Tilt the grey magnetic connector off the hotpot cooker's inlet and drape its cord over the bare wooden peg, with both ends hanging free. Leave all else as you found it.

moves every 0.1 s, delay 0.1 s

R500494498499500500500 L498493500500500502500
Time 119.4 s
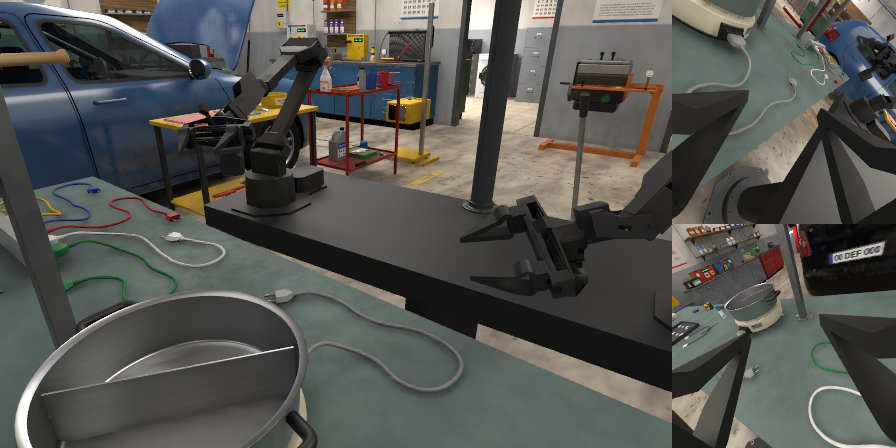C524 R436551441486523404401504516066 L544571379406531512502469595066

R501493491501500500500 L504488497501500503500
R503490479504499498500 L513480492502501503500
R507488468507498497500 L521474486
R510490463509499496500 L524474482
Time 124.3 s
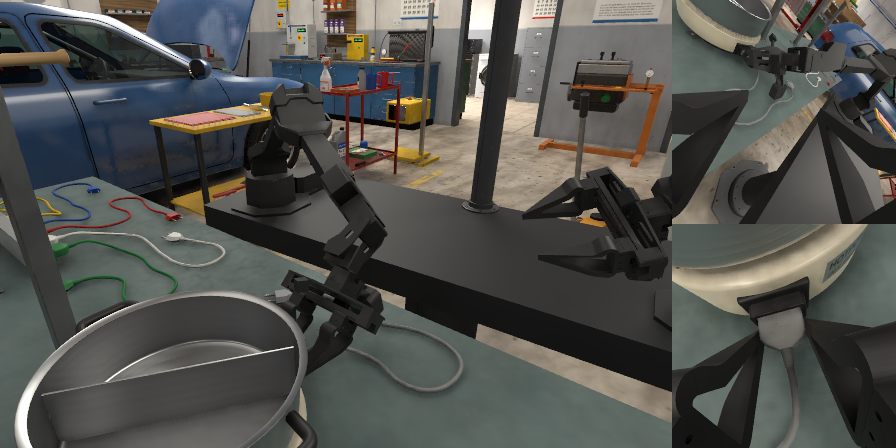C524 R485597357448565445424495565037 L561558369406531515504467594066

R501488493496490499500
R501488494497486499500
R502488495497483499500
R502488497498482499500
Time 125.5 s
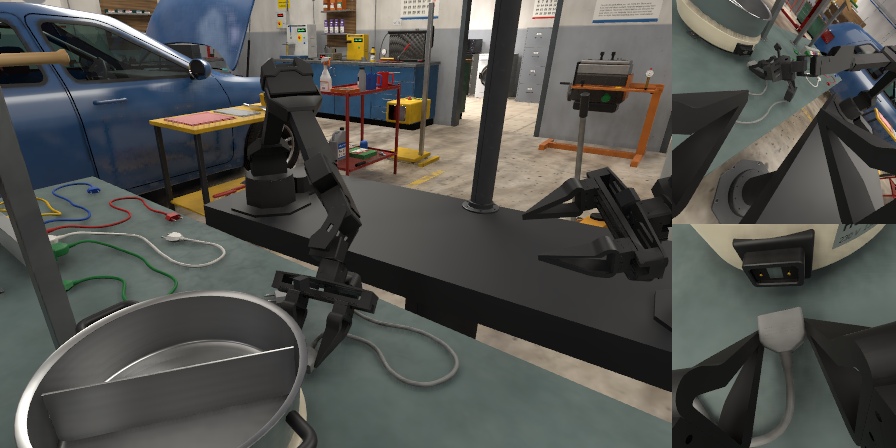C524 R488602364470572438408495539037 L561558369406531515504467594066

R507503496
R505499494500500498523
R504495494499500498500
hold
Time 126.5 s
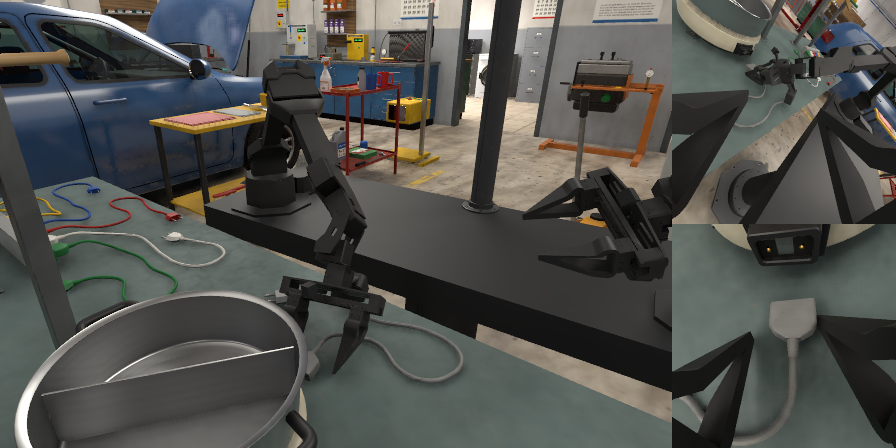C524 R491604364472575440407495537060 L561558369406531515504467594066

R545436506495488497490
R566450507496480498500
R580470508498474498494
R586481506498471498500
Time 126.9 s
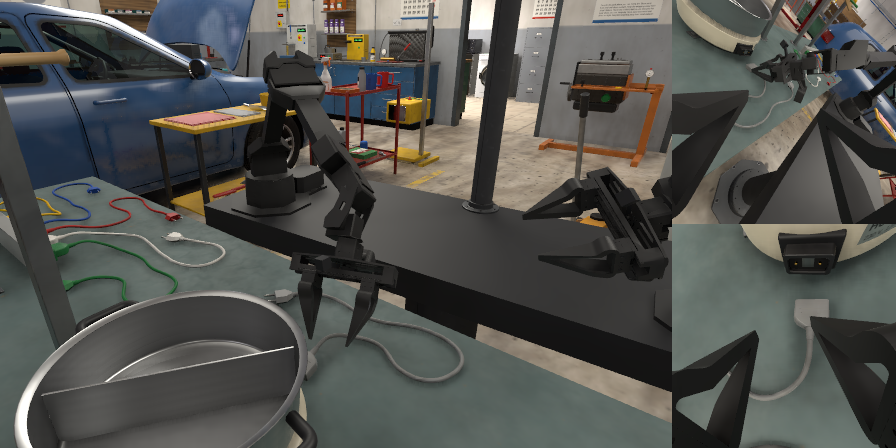C524 R499594367478576438404495529050 L561558369406531515504467594066

R588485505497470497494
R585491506497471498500
R580494507496473498497
R568492505495477498500
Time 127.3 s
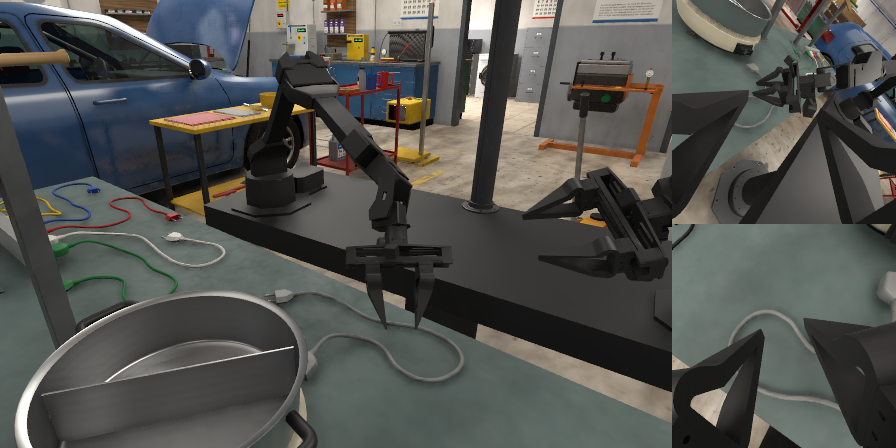C524 R524594371498576435400495497039 L561558369406531515504467594066

R554489502495482497500
R535488499
hold
R510486496
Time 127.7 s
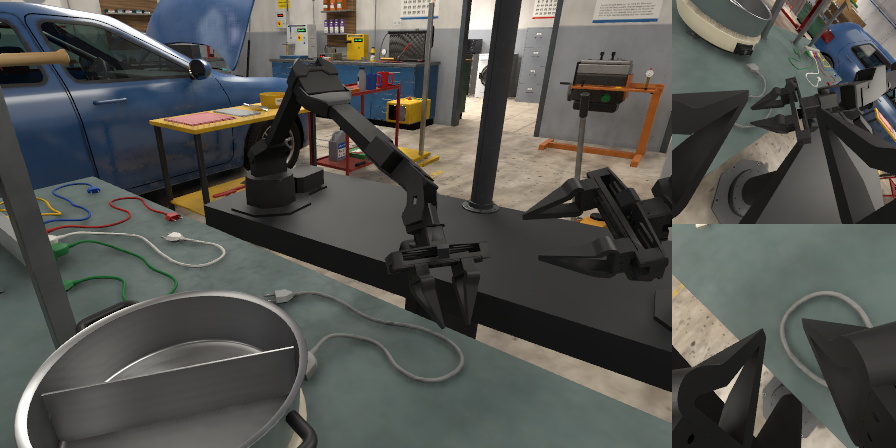C524 R541595374512575435403495476036 L561558369406531515504467594066

hold
R507487496
R507493494
R507501492497500498494
R507507490497501499500
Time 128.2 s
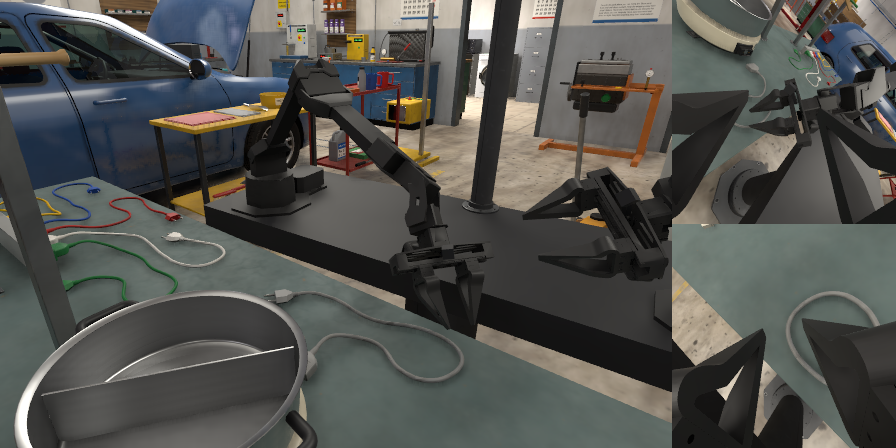C524 R542596373513575435403496475036 L561558369406531515504467594066

R506510488497502498494
R506508488497502498500
R506505489497502498500
R505498491
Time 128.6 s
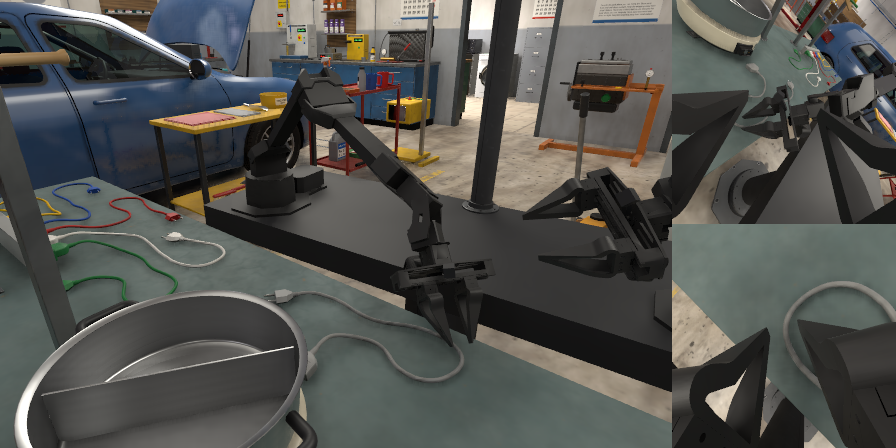C524 R543603372512575435403495477028 L561558369406531515504467594066

R505492492496500498472
hold
hold
hold
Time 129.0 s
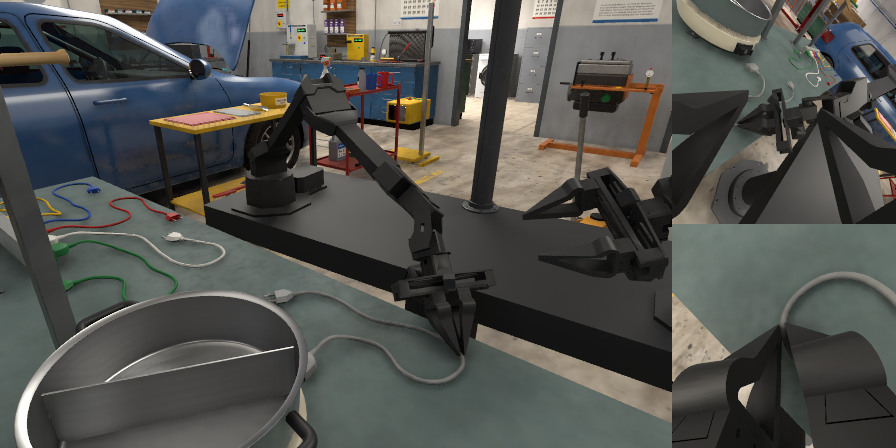C524 R543605370511574434402495478005 L561558369406531515504467594066

R505488496498500498500
hold
hold
R497474499496500498500
R489460502495499499500
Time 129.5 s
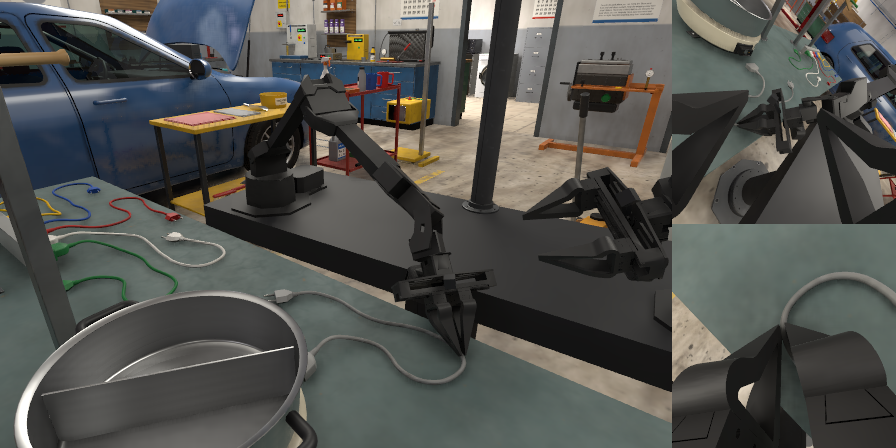C524 R543605370511574434402496479005 L561558369406531515504467594066

R478447506493498499500
R468434505490498499500
R459425503487496499500
R453422503485494500500
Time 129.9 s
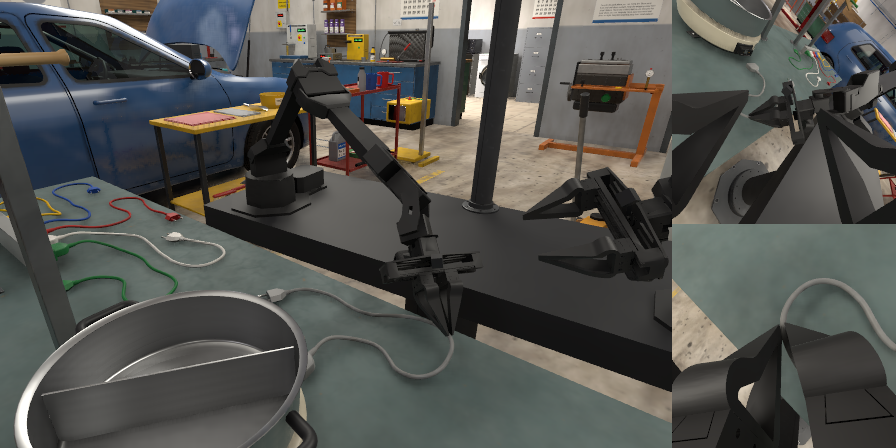C524 R537597374512572432403493476005 L561558369406531515504467594066

R453419504483492500500
R456416505481490500500
R458417506480489500500
R459418507480489500500
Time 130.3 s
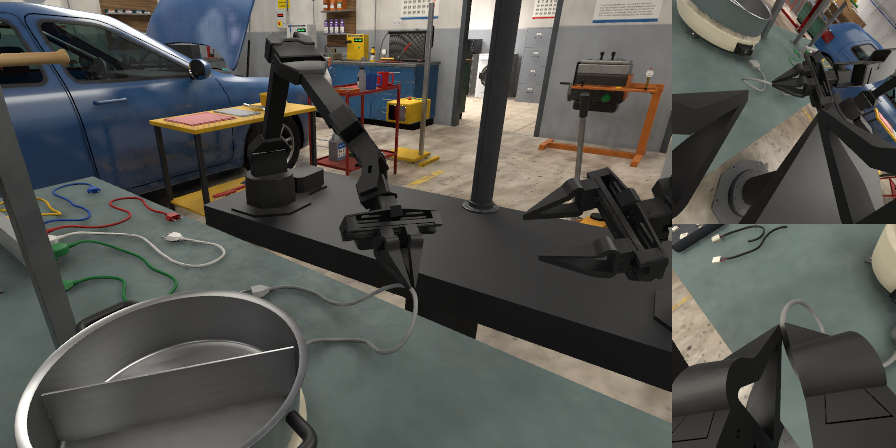C524 R523579376517562423406487469005 L561558369406531515504467594066

R459420507481489501500
R460422507481489501500
R466429507483489501500
R472437507484489499500
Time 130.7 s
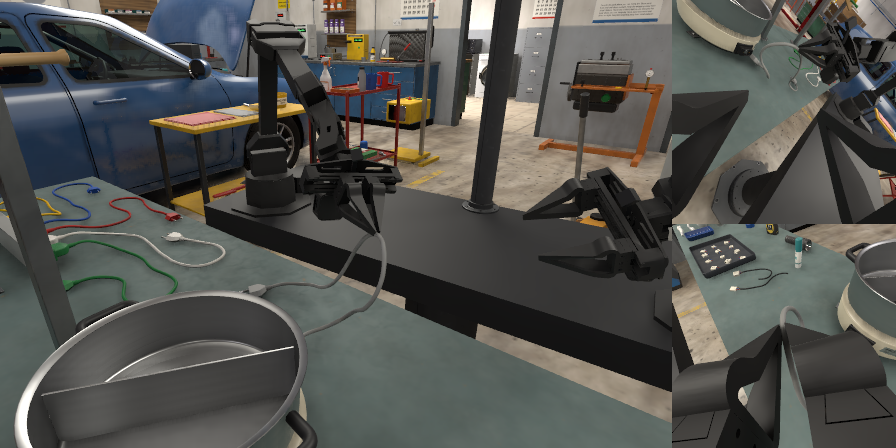C524 R511559378526548416410480460005 L561558369406531515504467594066

R477444508487488499500
R477444510487489500500
R471437511486490503500
R464430512484491506500
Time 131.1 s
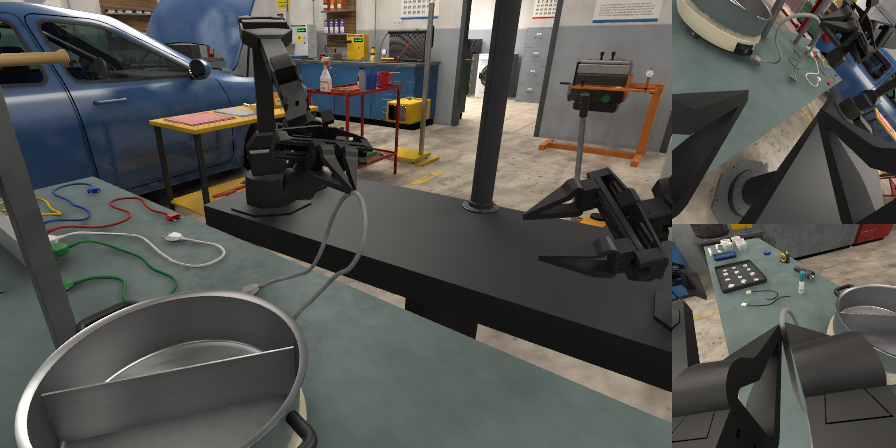C524 R504546380537538415415476453005 L561558369406531515504467594066

R457426514483492510500
R453426515484494512500
R451428516485496512500
R451430517486498513500
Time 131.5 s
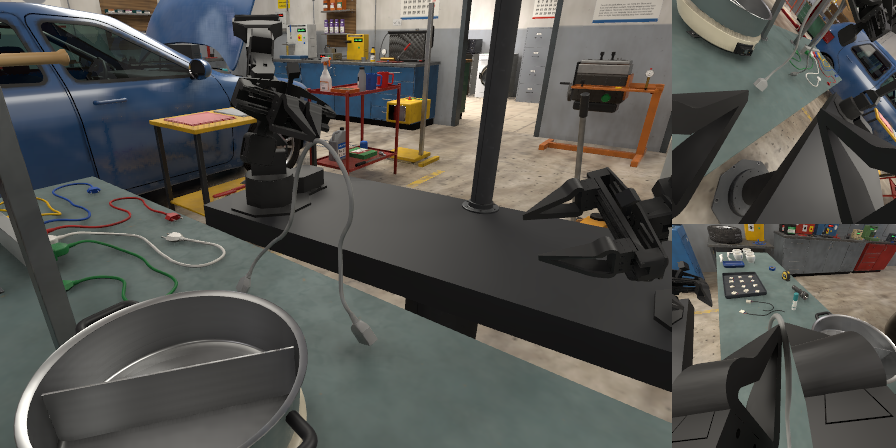C524 R492529383541531414423462450005 L561558369406531515504467594066

R450433518487499514500
R448438519489501514500
R446443520492502515500
R444448520494504516500
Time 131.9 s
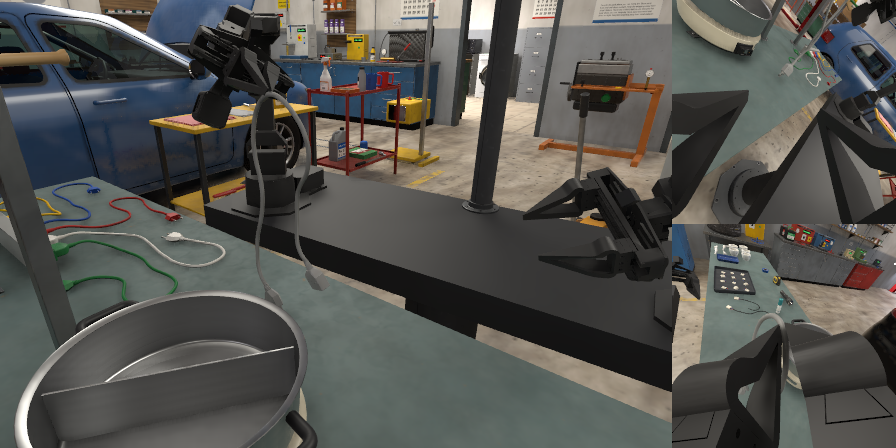C524 R477515387538529412430447452005 L561558369406531515504467594066

R442452520496505517500
R441455520497506517500
R441457521499508517500
R443458521499509517500
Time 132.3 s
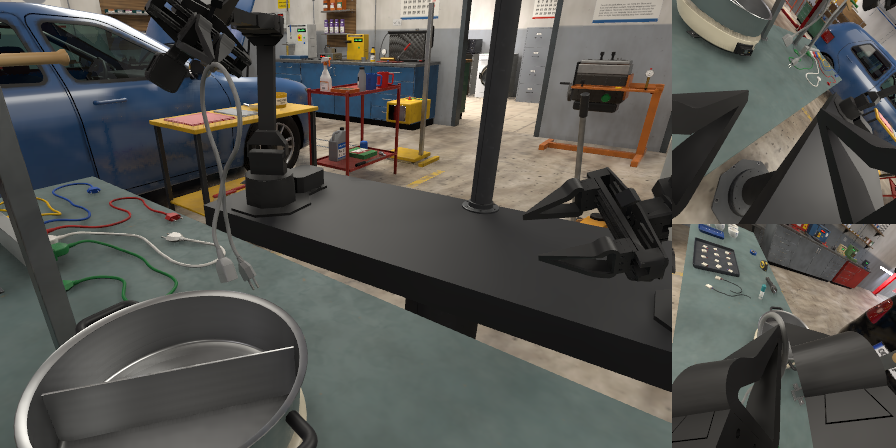C524 R459507392529535411439435454005 L561558369406531515504467594066

R448460522500509517500
R455464521500509515500
R464469518500508512500
R475473514499506508500
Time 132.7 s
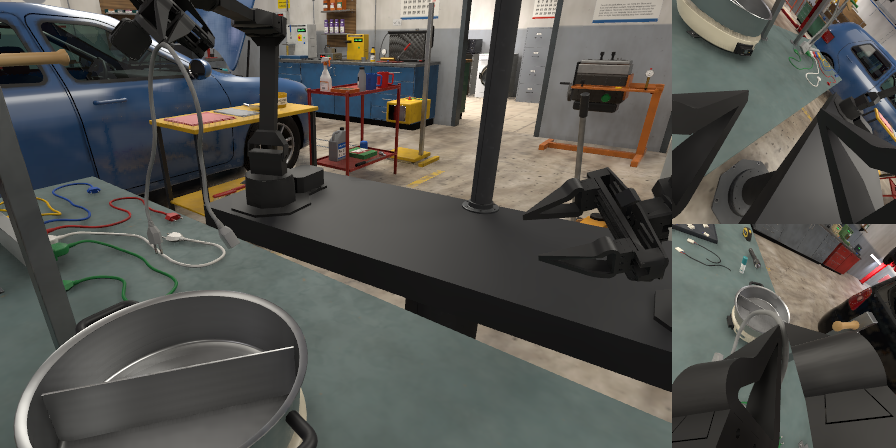C524 R443501396515543411446428456005 L561558369406531515504467594066

R486476510
R493479508
R497481506
hold
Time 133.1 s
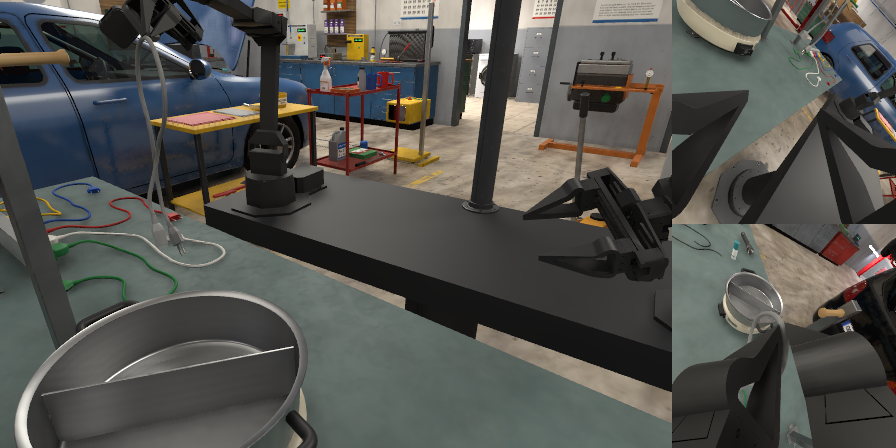C524 R439499398510545411448427456005 L561558369406531515504467594066

hold
hold
hold
hold
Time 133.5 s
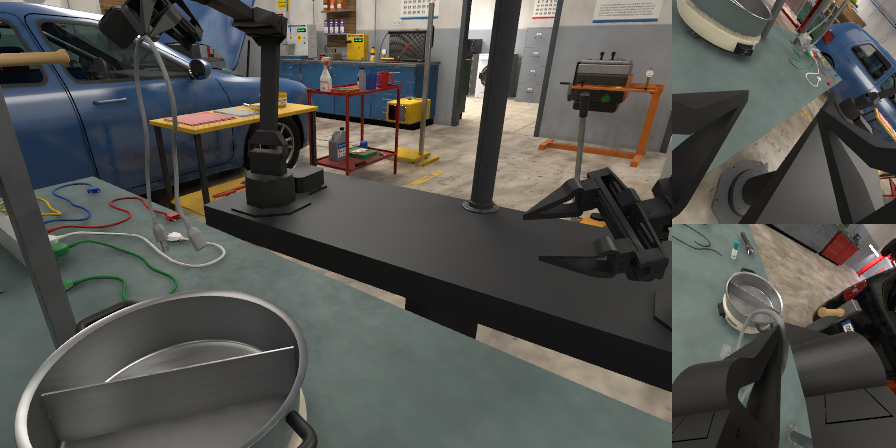C524 R439499398510545411448427456005 L561558369406531515504467594066

hold
hold
hold
hold
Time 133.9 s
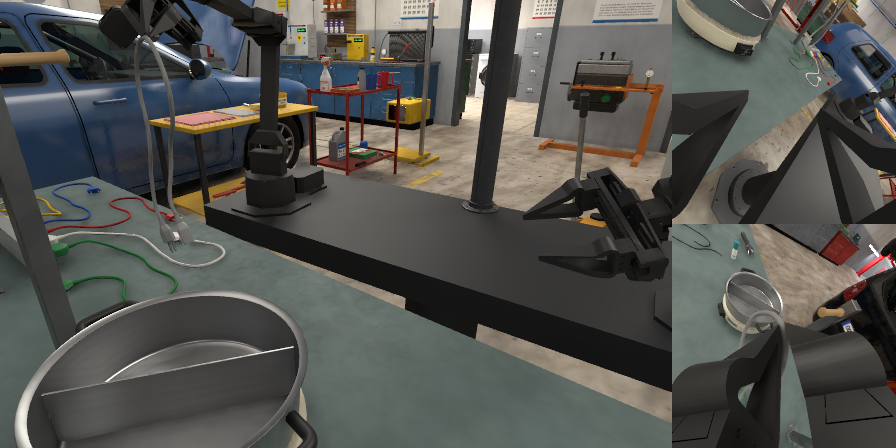C524 R439499398510545411448427456005 L561558369406531515504467594066

hold
hold
hold
hold
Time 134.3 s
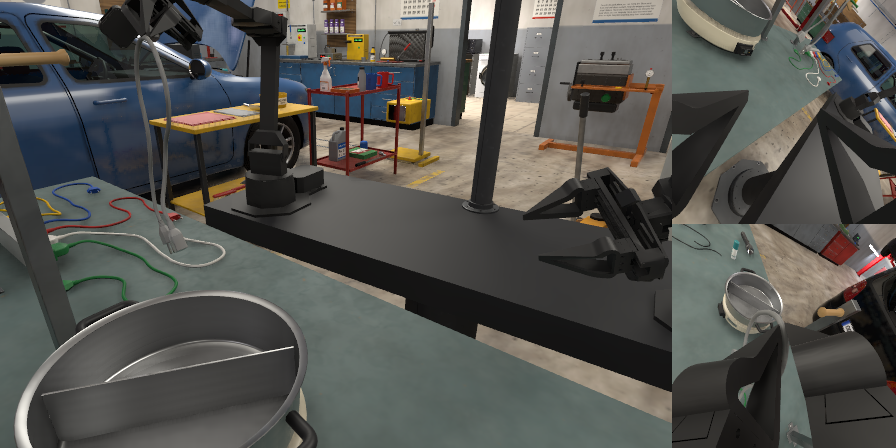C524 R439499398510545411448427456005 L561558369406531515504467594066

hold
hold
hold
hold
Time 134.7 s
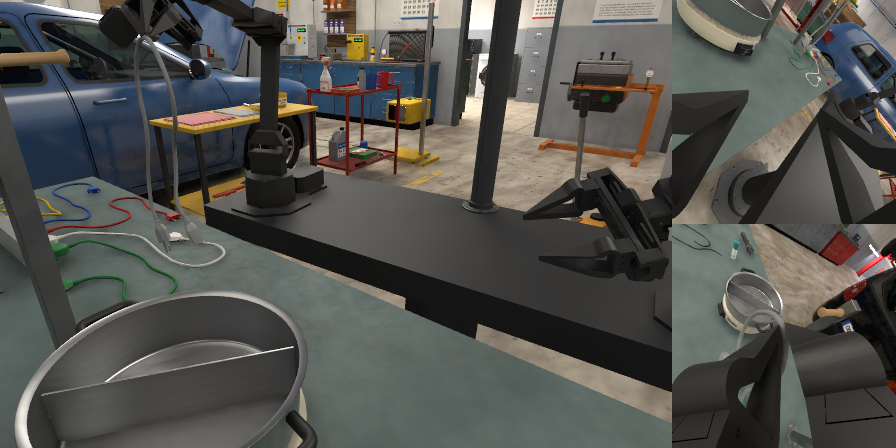C524 R438499398510545411448427456005 L561558369406531515504467594066

hold
hold
hold
hold
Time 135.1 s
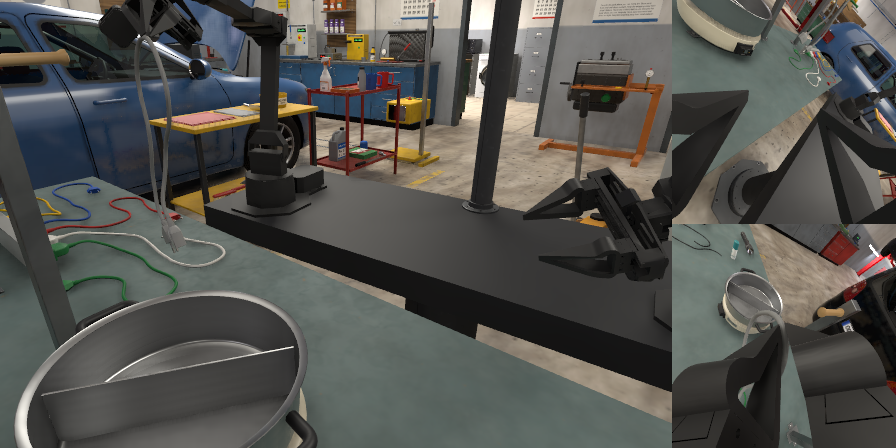C524 R438499398510545411448426457005 L561558369406531515504467594066

hold
hold
hold
hold
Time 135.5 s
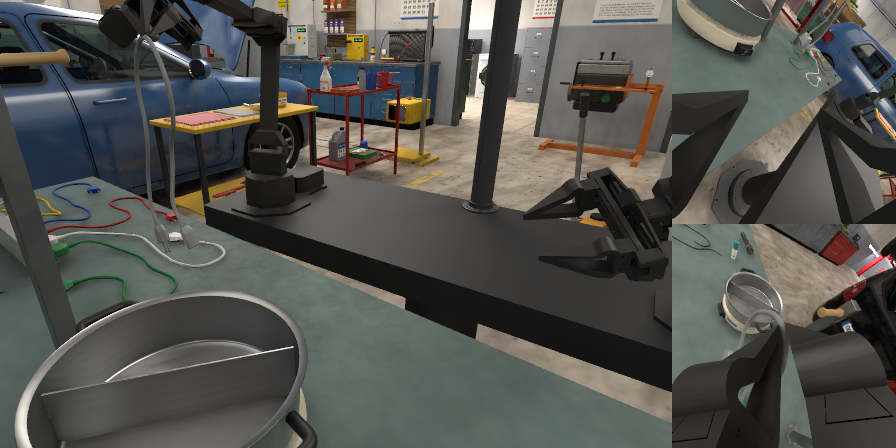C524 R438499398510545411448426457005 L561558369406531515504467594066

hold
hold
hold
hold
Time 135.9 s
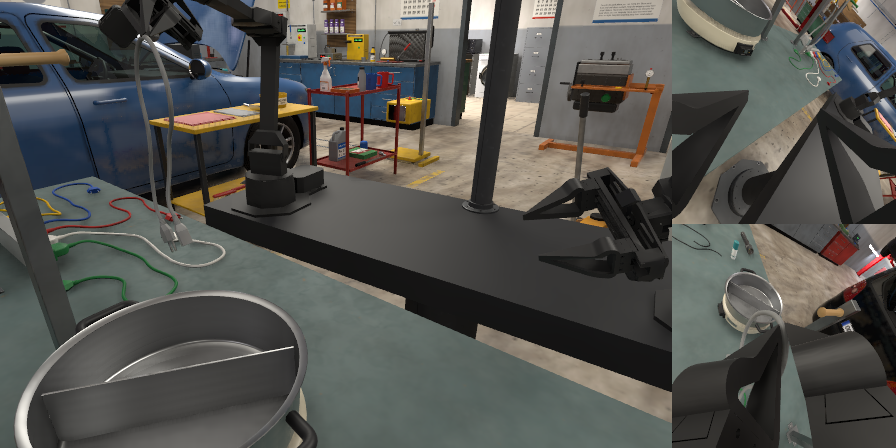C524 R438499398510545411448426457005 L561558369406531515504467594066

hold
hold
hold
hold
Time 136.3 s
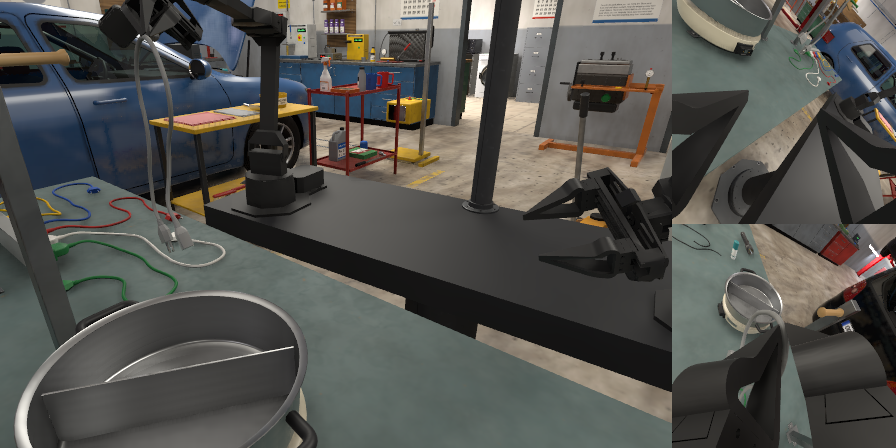C524 R438499398510545411448426457005 L561558369406531515504467594066

hold
hold
hold
hold
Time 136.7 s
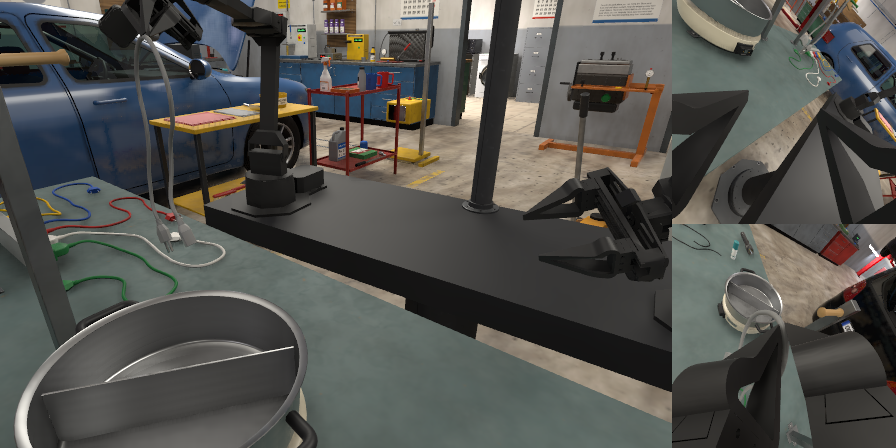C524 R438499398510545411448426457005 L561558369406531515504467594066

hold
hold
hold
hold
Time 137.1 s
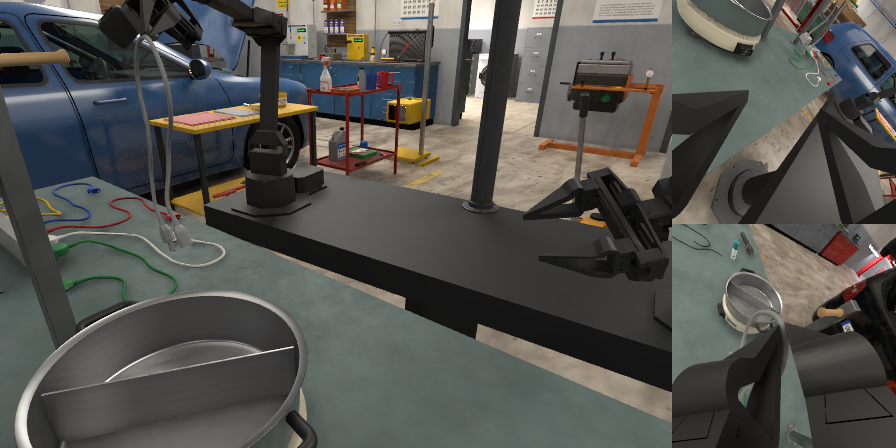C524 R438499398510545411448426457005 L561558369406531515504467594066

hold
hold
hold
hold
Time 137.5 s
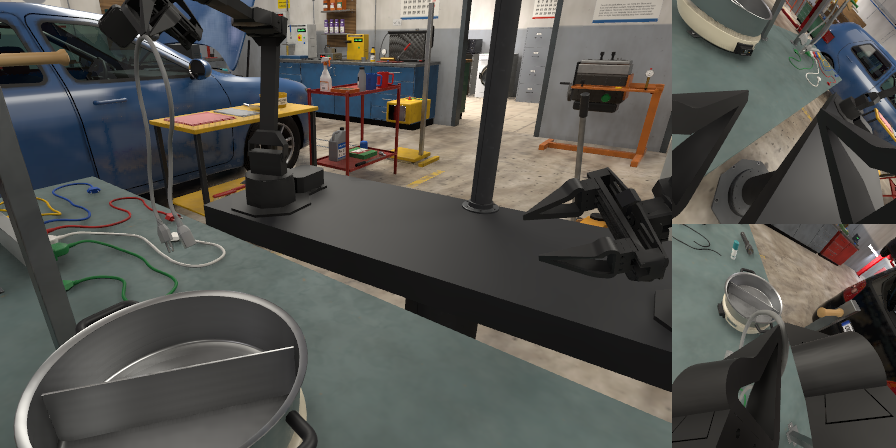C524 R438499398510545411448426457005 L561558369406531515504467594066

hold
hold
hold
hold
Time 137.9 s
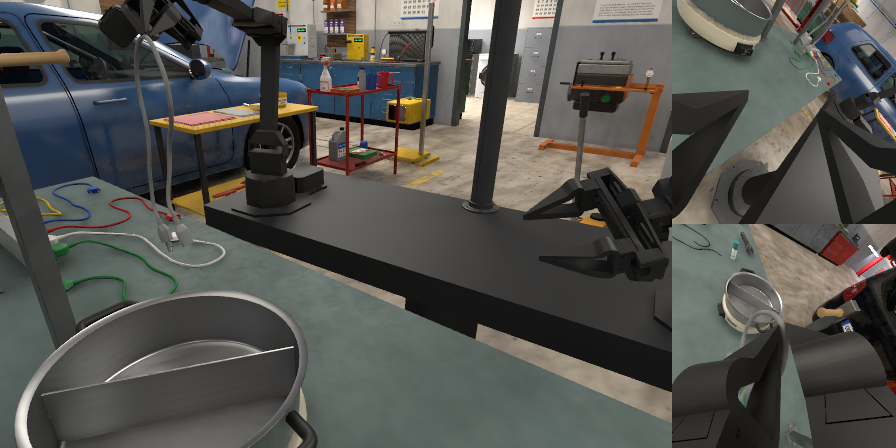C524 R438499398510545411448426457005 L561558369406531515504467594066

hold
R496485494497501501500
R492485483498501500500
R487484470499501500500
